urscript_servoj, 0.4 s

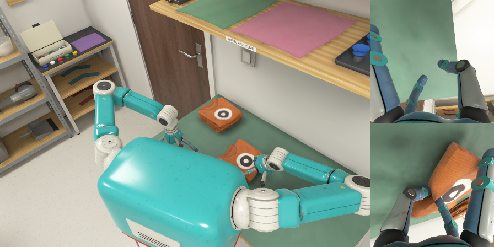R joints 55 63 -73 125 53 -47 27, 414 -153 824, 32 46 -83, 48 67 56, 12, tips 0 -12 124, 94 0 110, 0 13 124, -95 0 110. L joints 84 63 -84 136 -98 77 -82, 331 199 897, 7 1 -100, -99 -12 -7, 30, tips 0 22 123, 96 0 109, 0 -22 124, -96 0 108. Torso joints 412. Base. Camera -388 -381 1895, 60 42 -68, 46 -88 -14
servoj([0.9663, 1.1027, -1.2796, 2.1771, 0.9312, -0.8135, 0.4736]) # right
rq_move(231) # right
set_thumb([0.000, -0.012, 0.124]) # right
set_index([0.094, 0.000, 0.110]) # right
set_middle([0.000, 0.013, 0.124]) # right
set_ring([-0.095, 0.000, 0.110]) # right
servoj([1.4644, 1.0995, -1.4633, 2.3686, -1.7090, 1.3521, -1.4318]) # left
rq_move(193) # left
set_thumb([0.000, 0.022, 0.123]) # left
set_index([0.096, 0.000, 0.109]) # left
set_middle([0.000, -0.022, 0.124]) # left
set_ring([-0.096, 0.000, 0.108]) # left
set_torso([0.412])
set_base([0.000, 0.000, 0.0000])

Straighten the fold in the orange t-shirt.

servoj([0.9588, 1.0942, -1.2814, 2.1750, 0.9164, -0.8145, 0.4793]) # right
rq_move(255) # right
set_thumb([0.000, -0.003, 0.123]) # right
set_index([0.096, 0.000, 0.109]) # right
set_middle([0.000, 0.005, 0.123]) # right
set_ring([-0.097, 0.000, 0.109]) # right
rq_move(194) # left
set_index([0.095, 0.000, 0.109]) # left
set_middle([0.000, -0.022, 0.123]) # left
set_base([0.000, 0.000, 0.0004])
